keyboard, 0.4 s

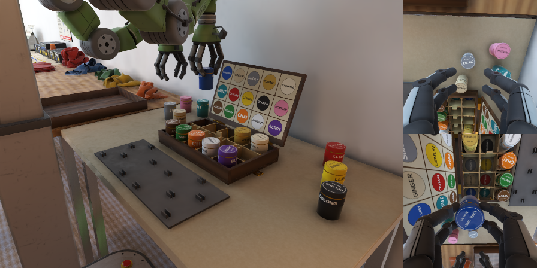R 18 175 964, 0 100 0, -77 0 -64, 34, tips 18 -25 146, 18 25 146, -18 25 146, -18 -25 146. L -118 224 1122, 0 100 0, 77 0 63, 50, tips 18 33 146, 18 -33 147, -18 -33 146, -18 33 147. Base. Camera 1189, 0 39 92, 100 -1 0

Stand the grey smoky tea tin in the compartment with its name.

R> d1 f35 x15 L> d1 f35
